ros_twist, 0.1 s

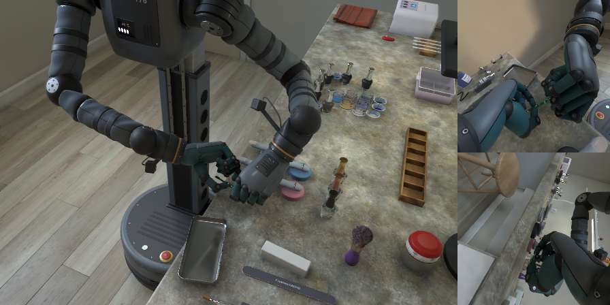R 246 316 30, 28 87 -41, -95 31 0, 9, tips 17 30 106, 18 64 108, 6 43 74, -10 40 66, -22 39 59. L 259 345 19, -7 -24 -97, -96 28 0, 0, tips 18 -38 107, 19 -53 109, 7 -44 63, -10 -43 57, -22 -41 52. Camera 806 523 639, -70 -28 -65, -40 92 4

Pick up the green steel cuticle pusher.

right_twist: {linear: {x: 0.000, y: 0.000, z: 0.000}, angular: {x: 0.00, y: 0.00, z: 0.00}}
right_gripper: {position: 0.002}
right_thumb: {thumb_x: 0.000, thumb_y: 0.000, thumb_z: 0.000}
right_index: {index_x: 0.000, index_y: 0.000, index_z: 0.000}
right_middle: {middle_x: 0.000, middle_y: 0.000, middle_z: 0.000}
right_ring: {ring_x: 0.000, ring_y: 0.000, ring_z: 0.000}
right_little: {little_x: 0.000, little_y: 0.000, little_z: 0.000}
left_twist: {linear: {x: 0.000, y: 0.000, z: 0.000}, angular: {x: 0.00, y: 0.00, z: 0.00}}
left_gripper: {position: 0.000}
left_thumb: {thumb_x: 0.000, thumb_y: 0.000, thumb_z: 0.000}
left_index: {index_x: 0.000, index_y: 0.000, index_z: 0.000}
left_middle: {middle_x: 0.000, middle_y: 0.000, middle_z: 0.000}
left_ring: {ring_x: 0.000, ring_y: 0.000, ring_z: 0.000}
left_little: {little_x: 0.000, little_y: 0.000, little_z: 0.000}
